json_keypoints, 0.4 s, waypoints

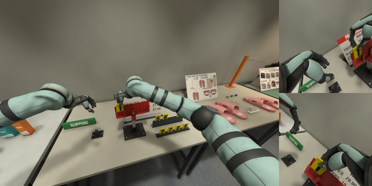R 552 120 286, -2 28 -96, 91 40 10, 0, tips 13 33 105, 20 47 105, 6 45 105. L 492 249 302, 15 -31 -94, -97 -25 -7, 26, tips 13 -20 105, 20 -59 105, 5 -58 105. Base. Camera 112 2 628, 86 0 -52, 0 -100 0
{"right": {"points": [554.7, 86.5, 401.6, 542.6, 115.7, 285.4, 561.2, 123.9, 287.3], "thumb": [13.1, 32.7, 104.9], "index": [19.9, 46.5, 104.9], "middle": [6.0, 44.9, 105.1]}, "left": {"points": [474.3, 286.7, 414.6, 470.0, 243.4, 300.4, 514.5, 254.9, 303.7], "thumb": [13.0, -19.7, 104.6], "index": [19.7, -58.6, 105.1], "middle": [5.3, -58.3, 105.4]}, "base": [0.0, 0.0, 0.000]}

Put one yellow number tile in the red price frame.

{"right": {"points": [562.2, 88.3, 400.2, 550.8, 117.6, 283.9, 569.0, 125.6, 285.9], "thumb": [13.6, 43.4, 101.1], "index": [19.1, 42.5, 103.7], "middle": [4.8, 39.6, 102.0]}, "left": {"points": [474.4, 286.8, 414.5, 470.3, 243.6, 300.3, 514.5, 255.0, 303.6], "thumb": [13.1, -19.3, 104.6], "middle": [5.3, -57.9, 105.7]}, "base": [0.0, -0.1, 0.000]}
